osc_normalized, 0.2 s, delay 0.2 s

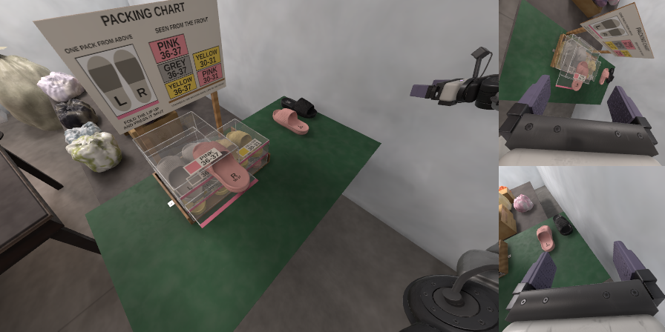R 342 -925 338, 89 -25 -38, -27 -96 -1, 94. L 506 168 655, 56 -33 -76, 30 -77 56, 94. Base. Head -36 52. Camera 222 -44 661, 50 -36 -79, -59 -81 0

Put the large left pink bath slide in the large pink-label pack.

[0.000, 0.000, 0.000, 0.000, 0.000, 0.000, -1.00, 0.000, 0.000, 0.000, 0.000, 0.000, 0.000, -1.00, 0.000, 0.000, 0.170, 0.000, 0.000]
